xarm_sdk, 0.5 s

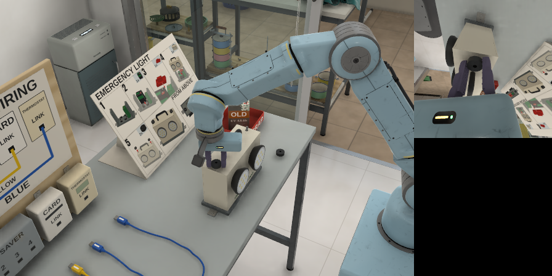R 553 199 167, 0 1 -100, 90 43 0, 26. Camera 115 893 928, 42 -65 -64, -86 -51 -4
arm.set_servo_cartesian([552.7, 198.7, 166.5, 179.8, -0.4, 115.5])
arm.set_gripper_position(302)

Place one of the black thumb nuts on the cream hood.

arm.set_servo_cartesian([554.5, 192.5, 164.4, 179.9, -0.5, 90.6])
arm.set_gripper_position(423)
